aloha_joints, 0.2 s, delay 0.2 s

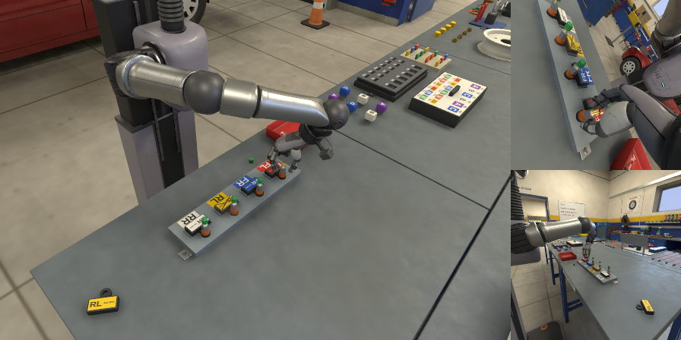R joints 105 1 64 64 130 108 24, 451 23 903, 0 0 -100, -85 -53 0, 24, tips 12 21 105, 20 58 105, 5 58 105, -8 34 55. Torso joints 714. Base. Camera 852 -548 1524, -49 55 -68, 72 69 4
[1.825, 0.017, 1.121, 1.114, 2.269, 1.891, 0.427, 0.30, 0.012, 0.021, 0.105, 0.020, 0.058, 0.105, 0.005, 0.058, 0.105, -0.008, 0.034, 0.055, 0.714, 0.000, 0.000, 0.000]

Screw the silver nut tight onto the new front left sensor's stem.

[2.021, -0.034, 1.007, 1.452, 1.975, 1.741, -0.255, 0.30, 0.012, 0.021, 0.104, 0.020, 0.058, 0.106, 0.005, 0.058, 0.105, -0.008, 0.034, 0.055, 0.714, 0.000, 0.000, 0.000]
